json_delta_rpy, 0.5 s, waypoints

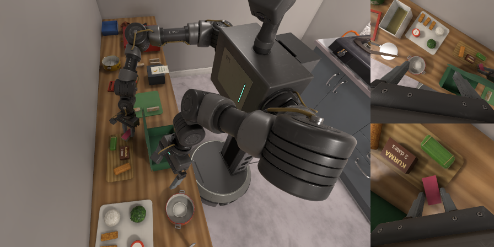R 597 -144 32, 18 16 -97, 65 -76 0, 40. L 486 240 319, 37 6 -93, 16 -99 0, 110. Base. Camera 528 484 931, -22 -53 -82, -94 33 4

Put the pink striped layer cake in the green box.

{"right": {"position": {"x": -0.7, "y": 0.0, "z": -6.0}, "rotation": {"roll": 0.0, "pitch": -0.1, "yaw": 0.0}, "grip": 0.33}, "left": {"position": {"x": -0.2, "y": -0.1, "z": 0.2}}}
